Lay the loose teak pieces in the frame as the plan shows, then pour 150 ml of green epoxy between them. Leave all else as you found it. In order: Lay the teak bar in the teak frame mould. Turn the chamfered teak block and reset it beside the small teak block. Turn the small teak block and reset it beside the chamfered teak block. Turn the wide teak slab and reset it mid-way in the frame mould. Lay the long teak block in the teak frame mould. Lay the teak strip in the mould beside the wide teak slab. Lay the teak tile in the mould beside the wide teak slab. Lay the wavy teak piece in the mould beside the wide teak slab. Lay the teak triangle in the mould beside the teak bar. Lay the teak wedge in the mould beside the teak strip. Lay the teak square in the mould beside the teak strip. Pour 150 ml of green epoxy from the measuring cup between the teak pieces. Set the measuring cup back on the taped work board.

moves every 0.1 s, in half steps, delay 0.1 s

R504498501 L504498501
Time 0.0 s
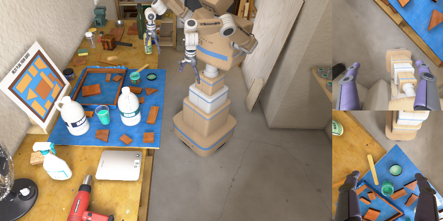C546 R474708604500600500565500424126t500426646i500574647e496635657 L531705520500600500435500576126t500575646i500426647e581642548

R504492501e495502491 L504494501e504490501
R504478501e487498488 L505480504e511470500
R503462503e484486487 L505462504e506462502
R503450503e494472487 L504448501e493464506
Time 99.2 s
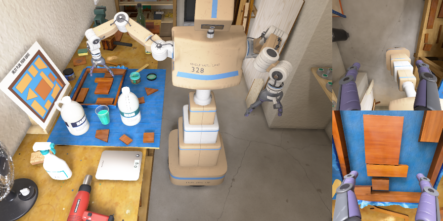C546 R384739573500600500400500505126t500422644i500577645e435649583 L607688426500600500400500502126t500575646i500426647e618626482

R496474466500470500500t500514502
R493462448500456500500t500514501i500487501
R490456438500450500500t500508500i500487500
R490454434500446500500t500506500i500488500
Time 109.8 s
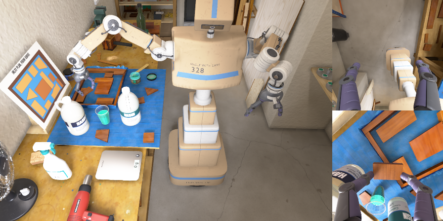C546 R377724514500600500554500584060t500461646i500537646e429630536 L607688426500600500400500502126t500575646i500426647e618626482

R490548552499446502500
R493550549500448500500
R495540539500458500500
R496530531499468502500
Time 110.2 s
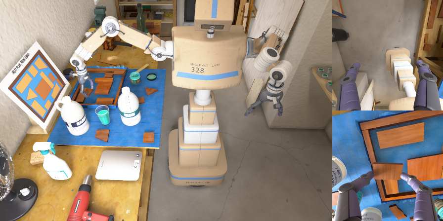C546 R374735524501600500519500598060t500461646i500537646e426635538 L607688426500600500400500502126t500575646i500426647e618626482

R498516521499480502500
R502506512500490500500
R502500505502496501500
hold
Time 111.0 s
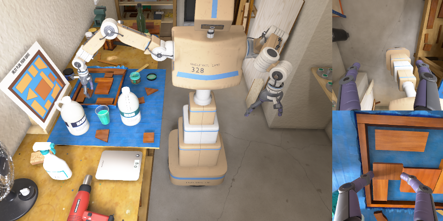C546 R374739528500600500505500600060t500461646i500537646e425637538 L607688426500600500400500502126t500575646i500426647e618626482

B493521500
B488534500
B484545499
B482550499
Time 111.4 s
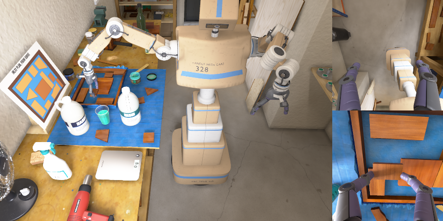C546 R387739532500600500506500600060t500461646i500537646e439635543 L620688430500600500400500502126t500575646i500426647e633626487

B482551500
R496504500 B483547500
B487537500
B492524500
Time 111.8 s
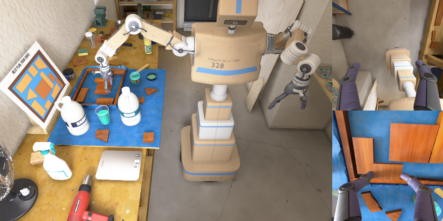C546 R407738539500600500506500600060t500461646i500537646e458637549 L640688437499600500400499502126t500575646i500426647e650626493

B496511500
hold
hold
hold
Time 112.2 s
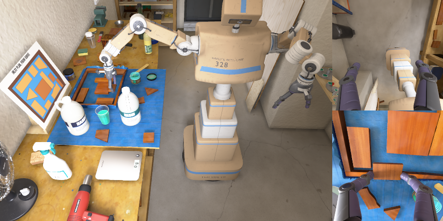C546 R409739540500600500506500600060t500461646i500537646e461637550 L642688438500600500400500502126t500575646i500426647e653626494

hold
hold
hold
hold
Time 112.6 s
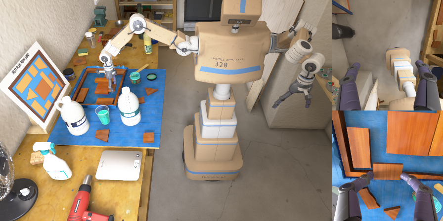C546 R409739540500600500506500600060t500461646i500537646e461637550 L642688438500600500400500502126t500575646i500426647e654626494

R501502503
R505518504
R507536503
R507544503
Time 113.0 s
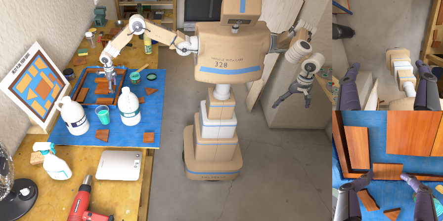C546 R410743540500600500506500600060t500461646i500537646e459639550 L642688438500600500400500502126t500575646i500426647e653626494

R503540503
R503528503
R504516501
R504508501
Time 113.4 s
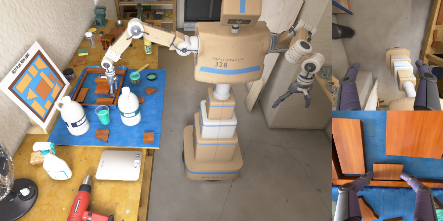C546 R410750540500600500506500600060t500461646i500537646e457644550 L642688438500600500400500502126t500575646i500426647e653626494

R501504503
R501500503
hold
hold
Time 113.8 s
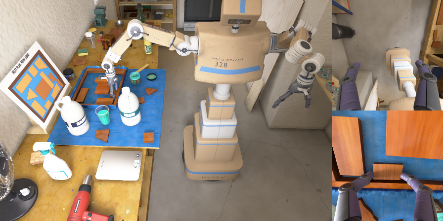C546 R410751540500600500506500600063t500459646i500539647e457644550 L642688438500600500400500502126t500575646i500426647e653626494

Rt500509499i500487498
Rt500501500i500500501
Rt500498500i500502500
Rt500496500i500504500
Rt500496500i500504500
Rt500497500i500503500
Ri500503500
hold
R500494504491500501500
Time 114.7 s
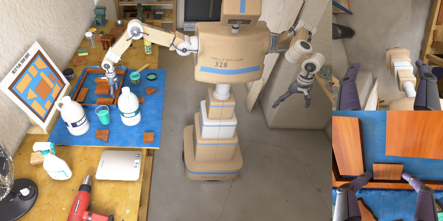C546 R410751540500600500506500600071t500455646i500543647e457644550 L642688438500600500400500502126t500575646i500426647e653626494

R495488507476500501500
R492484510465500501500
R491482511462500502500
R496486505471500503500
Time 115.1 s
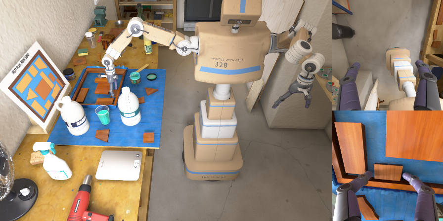C546 R408749541499598482506518598072t500455646i500544647e458644562 L642688438500600500400500502126t500575646i500426647e653626494

R500492494485500500500
R503496488
R501498492
R503492499
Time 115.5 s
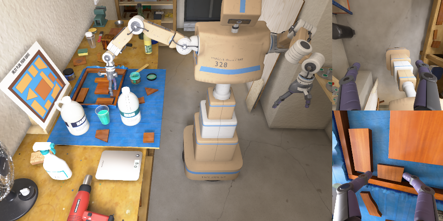C546 R408748539499596472505528596072t500455646i500544647e458645564 L642688438500600500400500502126t500575646i500426647e653626494

R502480505
R502472505508500501500
R502468501522500500500
R503470497529500499500
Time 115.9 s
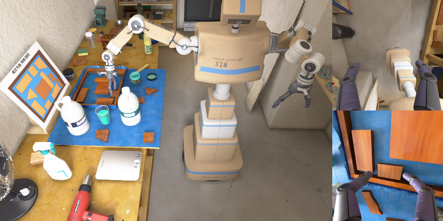C546 R408745540499597477505523597072t500455646i500544647e459641561 L642688438500600500400500502126t500575646i500426647e653626494

R502470494531500497500
R501476496527500498500
R502482501518500499500
R502488501509500499500
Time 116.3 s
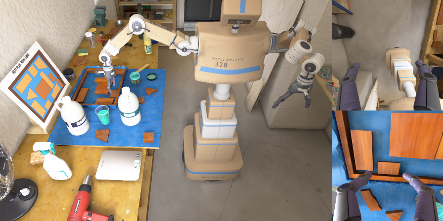C546 R408740539500600496506504600072t500455646i500544647e460638551 L642688438500600500400500502126t500575646i500426647e653626494

hold
hold
hold
R517494496500514500500t500494500i500506500
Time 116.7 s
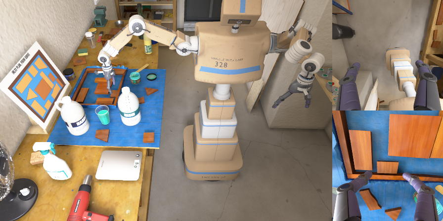C546 R407739539500600500506500600072t500455646i500544647e460638549 L642688438500600500400500502126t500575646i500426647e653626494

R533492487500530500500t500482500i500518500
R549490481500542500500t500472500i500524501
R556490477500548500500t500482501i500522500
R560492474500554500500t500492500i500513499
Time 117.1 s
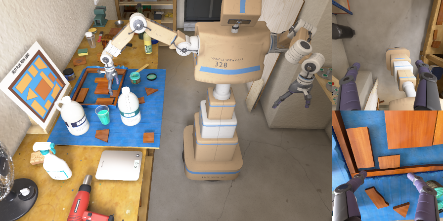C546 R415738535500600500529500596116t500432647i500565648e463632551 L642688438500600500400500502126t500575646i500426647e653626494

R558494474500554500500t500496499
R559496472500554500500t500496499
R560496474500552500500t500498500
R560498474501554498500
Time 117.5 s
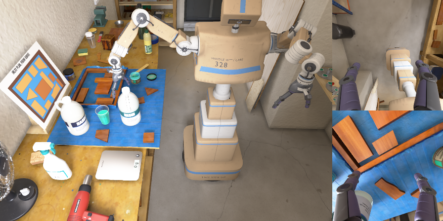C546 R427738529499600500564500577126t500426646i500573647e466629554 L642688438500600500400500502126t500575646i500426647e653626494

R560498474501554498500t500501500
R558500474500554500500
R558500474498552499500
R549502479498544499500
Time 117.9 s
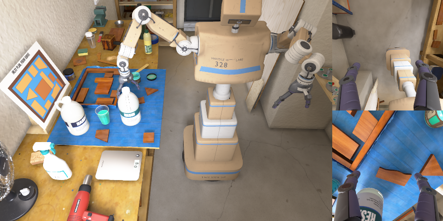C546 R439738523499600500589501546126t500427646i500573647e467628555 L642688438500600500400500502126t500575646i500426647e653626494

R538502485501534498500
R525502493501522498500
R514500497498512499500
hold
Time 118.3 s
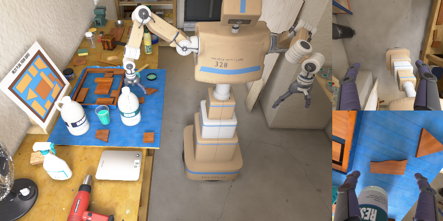C546 R446739520500600500597500526126t500427646i500573647e466629556 L642688438500600500400500502126t500575646i500426647e653626494

R504496501
hold
hold
hold
R499522504
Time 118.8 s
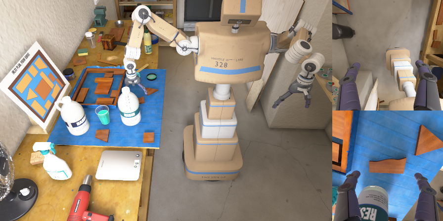C546 R446739520500600499597500525126t500427646i500573647e466628556 L642688438500600500400500502126t500575646i500426647e653626494

R498548506
R499552504
R501542503
R503530503
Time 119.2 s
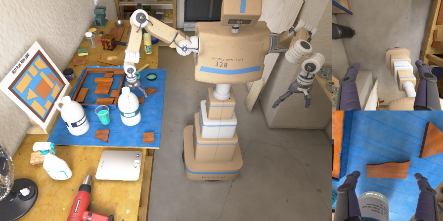C546 R445748520500600500597500525126t500427646i500573647e461636554 L642688438500600500400500502126t500575646i500426647e653626494

R503518503
hold
hold
hold
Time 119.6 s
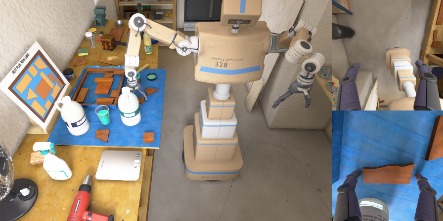C546 R446752520500600499597500525126t500427646i500573647e460638553 L642688438500600500400500502126t500575646i500426647e653626494

R501498503t500505500i500495500
hold
Rt500505500i500496500
Rt500504500i500496500
Ri500496500
Rt500503500i500496500
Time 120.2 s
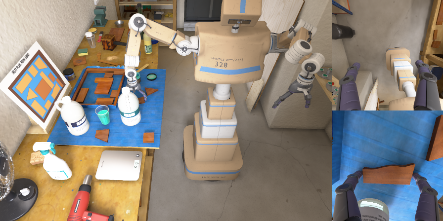C546 R445752520500600499597500525115t500434646i500566647e460638553 L642688438500600500400500502126t500575646i500426647e653626494

Rt500503500i500496500
Rt500502501i500496501
Rt500508502i500486502
Rt500515503i500476503
R502490501t500516503i500474503
R502482501t500518502i500473502
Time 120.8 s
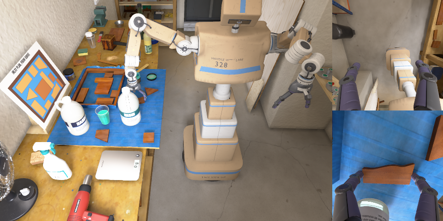C546 R445752520500600499597500525110t500436647i500562647e460637553 L642688438500600500400500502126t500575646i500426647e653626494

R501470503
R503456503i500474501
R503444503500494500500
R501438503500482500500
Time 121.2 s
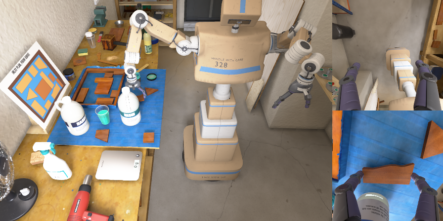C546 R445744520500600499596500526110t500436647i500562647e464632555 L642688438500600500400500502126t500575646i500426647e653626494

R484440509500470500500
R456446519501462498500
R431456533501456498500
R421474546500452500500
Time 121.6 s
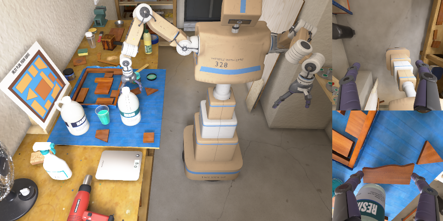C546 R437733524501600500586500551110t500436647i500562647e468626556 L642688438500600500400500502126t500575646i500426647e653626494

R423488557499452502500
R427494568501454503500
R435494575501454503500
R443496578499454502500
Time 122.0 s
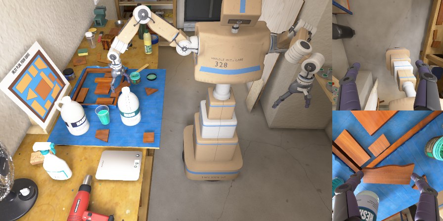C546 R421732537500600500564500577110t500436647i500562647e467628557 L642688438500600500400500502126t500575646i500426647e653626494

R447500582499454502500
R450502588502452501500
R460510588502454501500
R475520589499454502500
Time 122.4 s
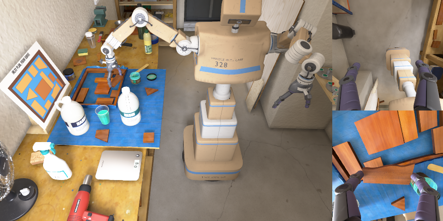C546 R410733555501600500533500594110t500436647i500562647e463633559 L642688438500600500400500502126t500575646i500426647e653626494

R489524582499458502500
R498522568499466502500
R502516548501476503500
R504510527502486501500
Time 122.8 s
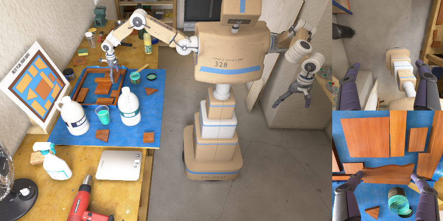C546 R408738570500600499508500600110t500436647i500562647e462637564 L642688438500600500400500502126t500575646i500426647e653626494

R504502512
R502498505
hold
hold
hold
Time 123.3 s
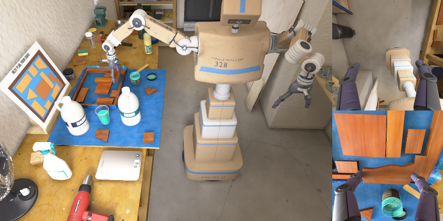C546 R408739571500600500506500600110t500436647i500562647e461638564 L642688438500600500400500502126t500575646i500426647e653626494

hold
R499518502
R497538501
R497544501
R499536502
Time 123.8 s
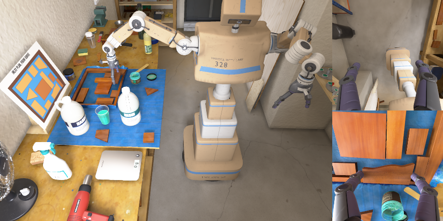C546 R408745571501600500506500600110t500436647i500562647e459643564 L642688438500600500400500502126t500575646i500426647e653626494

R502524501
R506514502
R506506502
R506504502
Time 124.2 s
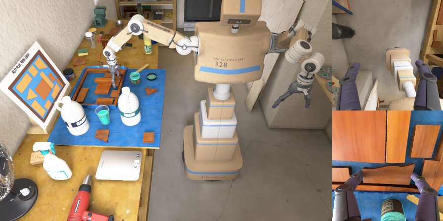C546 R408750571500600500506500600110t500436647i500562647e458645564 L642688438500600500400500502126t500575646i500426647e653626494

R504504501
R504504501
R504502501 L503498503
hold
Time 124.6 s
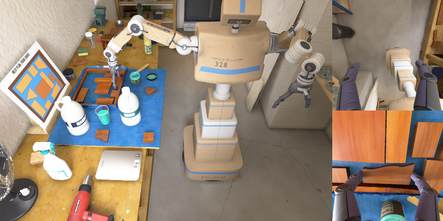C546 R408751571500600500506500600110t500436647i500562647e458646564 L642688438500600500400500502126t500575646i500426647e653626494

hold
hold
Rt500509501i500487502
Rt500499500i500500501
Rt500498500i500502500
Rt500496500i500504500
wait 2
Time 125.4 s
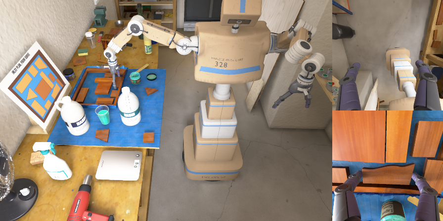C546 R408752571500600500506500600119t500431646i500567647e458646564 L642688438500600500400500502126t500575646i500426647e653626494

hold
hold
R502494501504500500500
R503488499513500499500
R503484499522500500500
